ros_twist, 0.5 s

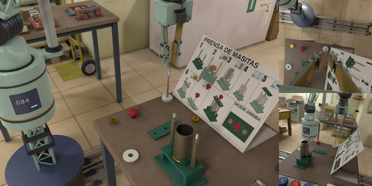R 521 557 208, 0 0 -100, 0 100 0, 30. Camera 1270 -22 703, -71 41 -58, 51 86 -1

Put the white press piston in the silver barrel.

twist: {linear: {x: 0.000, y: -0.001, z: -0.062}, angular: {x: 0.00, y: 0.00, z: 0.00}}
gripper: {position: 0.030}
